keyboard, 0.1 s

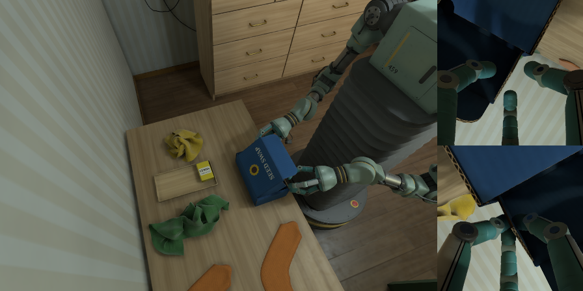R 153 827 522, -80 33 -50, 2 -82 -57, 0, tips 0 -7 146, 8 6 147, -7 1 145. L 262 824 343, -94 34 -6, 33 81 -48, 38, tips 0 27 147, 23 -14 146, -23 -13 147. Base. Camera 935, -1 85 53, 100 1 0

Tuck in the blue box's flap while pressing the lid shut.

R> z9
